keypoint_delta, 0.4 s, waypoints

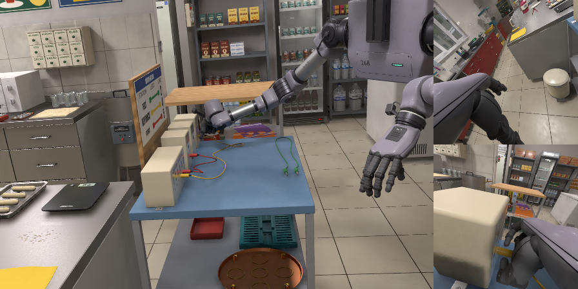R -121 555 1898, -42 90 15, 19 -7 98, 12, tips 16 28 108, 23 66 109, 5 44 68, -11 40 62, -27 38 55. L 358 410 901, 0 100 0, 87 0 49, 96, tips 15 12 123, 26 -105 124, 5 -106 125, -16 -106 122, -40 -102 103. Base. Camera 596, -3 30 95, 100 9 0

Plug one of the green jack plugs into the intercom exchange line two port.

R508487501499499500496501491t500501500i500499500m500499506r500500503l500500503 B500500500
